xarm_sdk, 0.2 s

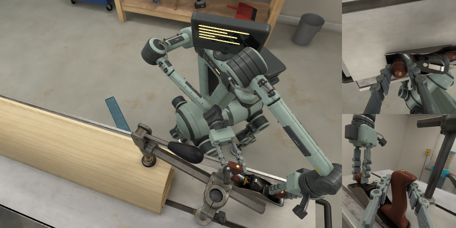R 308 451 94, 23 97 4, 97 -23 0, 38. L 202 575 49, 4 -14 -99, 73 -68 12, 35. Camera 602 586 826, -22 -50 -83, -90 44 -2
right.set_servo_cartesian([308.5, 450.6, 93.8, -4.7, -87.9, -98.6])
right.set_gripper_position(279)
left.set_servo_cartesian([201.9, 575.2, 49.4, 173.0, 4.2, 46.6])
left.set_gripper_position(260)

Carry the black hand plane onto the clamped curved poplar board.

right.set_servo_cartesian([307.1, 450.6, 98.8, -5.5, -87.9, -97.9])
right.set_gripper_position(2)
left.set_servo_cartesian([201.9, 573.8, 52.4, 172.9, 4.2, 46.5])
left.set_gripper_position(0)
